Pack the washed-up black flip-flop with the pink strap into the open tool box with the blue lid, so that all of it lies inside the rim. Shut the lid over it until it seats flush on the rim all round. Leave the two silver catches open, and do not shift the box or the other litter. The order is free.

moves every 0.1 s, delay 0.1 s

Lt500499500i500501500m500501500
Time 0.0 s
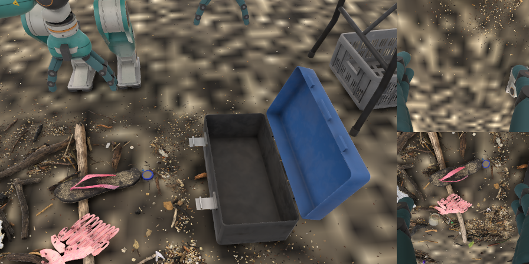C548 R428631403499600500599501511126t500425646i512574647m488574647e356583415 L515627475499600500401500489126t500575645i512426647m488426647e527569548

R495494500e495495497 L495504495500502500500t500491500i500509500m500509500
R488485499e487486491 L488509488499505501500t500488500i500512500m500512500
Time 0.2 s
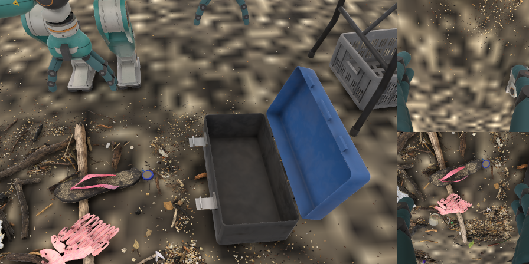C548 R428631403499600500599501511126t500425646i512574647m488574647e356583415 L515627475500600500401500489126t500575645i512426647m488426647e527569548

R480476497e478474486 L480515480498509501500t500489500i500511500m500511500
R473468497e471468485 L473521472497512501500t500492500i500511500m500511500
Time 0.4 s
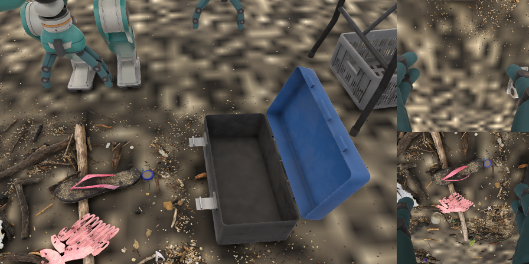C548 R424626403499600500599501511126t500425646i512574647m488574647e353580413 L511629471499600500400499495112t500565646i512436647m488436647e528570545

R469463497e468464487 L468524468497514501500t500493500i500511500m500511500
R468463498e468461490 L467525468497514501500t500494500i500504500m500504500
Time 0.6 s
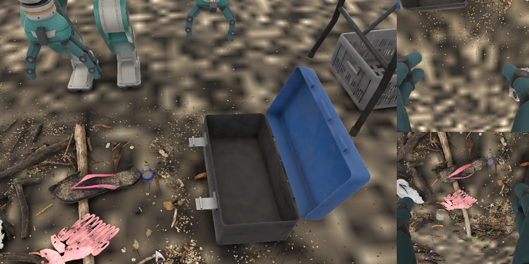C548 R418619402500600500599500511126t500425646i512574647m488574647e347573409 L505635465498600498400498505102t500561646i512442647m488442647e531573538

R468462497e469463494 L467525467496514502500t500494500i500504500m500504500e505520457
R469464497e471470497 L466524467496514502500t500502500e500525458
